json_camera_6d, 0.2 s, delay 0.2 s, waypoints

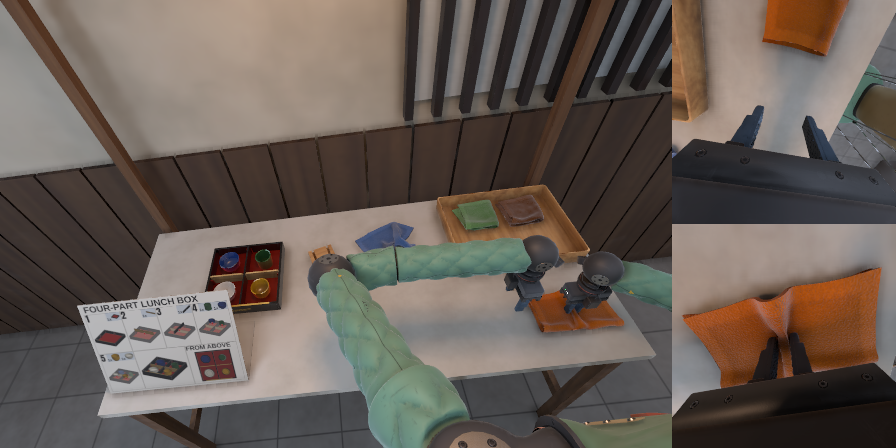R 718 256 1100, 10 67 73, 99 -11 -3, 17. L 507 208 1028, 10 66 74, 6 74 -67, 55. Base. Camera 1878, -10 -66 -74
{"right": {"position": [0.718, 0.256, 1.100], "rotation": [-0.059, -0.732, 0.679, 0.993, -0.111, -0.033], "gripper": 0.017}, "left": {"position": [0.507, 0.208, 1.028], "rotation": [0.993, -0.117, -0.036, 0.063, 0.742, -0.667], "gripper": 0.055}, "base": [0.000, 0.000, 0.000]}

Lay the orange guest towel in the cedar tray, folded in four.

{"right": {"position": [0.717, 0.246, 1.089], "rotation": [-0.053, -0.742, 0.668, 0.994, -0.105, -0.038], "gripper": 0.002}, "left": {"position": [0.507, 0.208, 1.028], "rotation": [0.992, -0.119, -0.038, 0.064, 0.745, -0.664], "gripper": 0.055}, "base": [0.000, -0.001, 0.000]}
